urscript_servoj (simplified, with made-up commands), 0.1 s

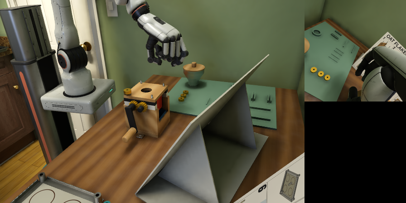R joints 23 -5 109 0 47 -34, 575 -166 179, -1 0 -100, 99 -16 -1, 20, tips 24 38 155, 24 95 157, 9 62 106, -14 57 94, -30 55 84. Torso joints 409. Base. Camera 763 -972 463, -26 85 -46, 96 27 -6
servoj([0.4070, -0.0842, 1.9041, 0.0010, 0.8278, -0.5868])
rq_move(218)
set_thumb([0.024, 0.038, 0.155])
set_index([0.024, 0.095, 0.157])
set_middle([0.009, 0.062, 0.106])
set_ring([-0.014, 0.057, 0.094])
set_little([-0.030, 0.055, 0.084])
set_torso([0.409])
set_base([0.000, 0.000, 0.0000])

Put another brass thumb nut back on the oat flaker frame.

servoj([0.2858, -0.0726, 1.8958, -0.0839, 0.7962, -0.4068])
rq_move(219)
set_index([0.024, 0.095, 0.156])
set_ring([-0.014, 0.057, 0.093])
set_little([-0.029, 0.055, 0.084])
set_base([0.000, 0.000, -0.0002])
